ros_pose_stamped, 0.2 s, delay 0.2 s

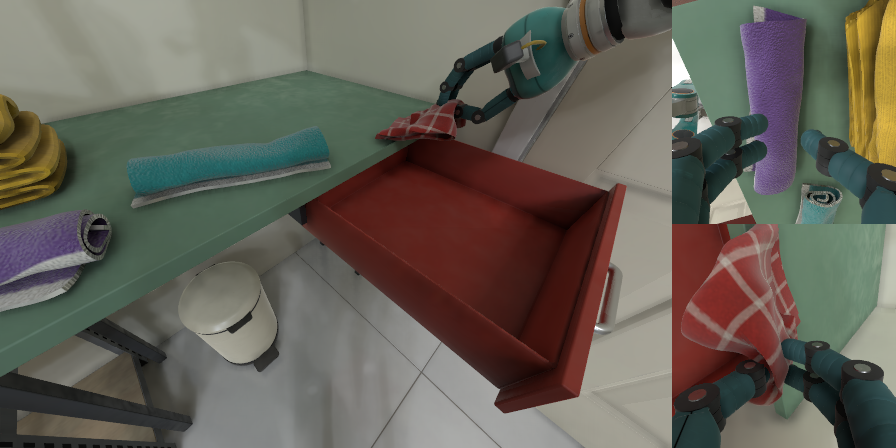R 515 -334 918, 74 21 -64, 61 18 77, 0, tips 0 -12 147, 12 5 147, -12 5 148. L 374 297 998, 10 2 -100, 98 15 10, 25, tips 0 22 145, 12 -20 146, -12 -20 147. Base. Head -18 45. Camera 186 -25 1040, 67 -22 -71, -31 -95 0
right_pose: {position: {x: 0.5152, y: -0.3337, z: 0.9178}, orientation: {x: 0.541, y: 0.725, z: 0.339, w: 0.257}}
right_gripper: {position: 0.0000}
right_thumb: {thumb_x: 0.0000, thumb_y: -0.0117, thumb_z: 0.1471}
right_index: {index_x: 0.0115, index_y: 0.0053, index_z: 0.1465}
right_middle: {middle_x: -0.0115, middle_y: 0.0047, middle_z: 0.1476}
left_pose: {position: {x: 0.3743, y: 0.2968, z: 0.9978}, orientation: {x: 0.649, y: 0.759, z: 0.038, w: 0.031}}
left_gripper: {position: 0.0246}
left_thumb: {thumb_x: 0.0000, thumb_y: 0.0216, thumb_z: 0.1454}
left_index: {index_x: 0.0115, index_y: -0.0199, index_z: 0.1462}
left_middle: {middle_x: -0.0115, middle_y: -0.0203, middle_z: 0.1465}
base: {forward: 0.0000, left: 0.0000, turn_left: 0.000}
head: {pan: -0.316, tilt: 0.785}

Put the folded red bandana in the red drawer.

right_pose: {position: {x: 0.5068, y: -0.3385, z: 0.9408}, orientation: {x: 0.553, y: 0.762, z: 0.270, w: 0.201}}
right_thumb: {thumb_x: 0.0000, thumb_y: 0.0065, thumb_z: 0.1382}
right_index: {index_x: 0.0115, index_y: -0.0051, index_z: 0.1417}
right_middle: {middle_x: -0.0115, middle_y: -0.0085, middle_z: 0.1416}
left_pose: {position: {x: 0.3742, y: 0.2967, z: 0.9979}, orientation: {x: 0.649, y: 0.759, z: 0.038, w: 0.032}}
left_gripper: {position: 0.0243}
left_thumb: {thumb_x: 0.0000, thumb_y: 0.0211, thumb_z: 0.1453}
left_index: {index_x: 0.0115, index_y: -0.0200, index_z: 0.1461}
left_middle: {middle_x: -0.0115, middle_y: -0.0209, middle_z: 0.1465}
base: {forward: 0.0001, left: 0.0000, turn_left: 0.000}
